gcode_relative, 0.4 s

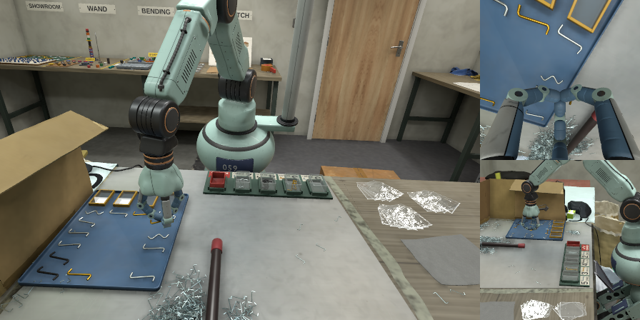R 488 -153 55, 0 -1 -100, 9 100 -1, 1, tips 0 -7 133, 7 3 133, -9 5 133. Base. Camera 1017 14 488, -89 1 -45, -1 100 4

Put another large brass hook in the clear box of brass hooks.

G91 G1 X-56.6 Y101.0 Z4.8 A0.2 B-0.2 C19.3 S0.0
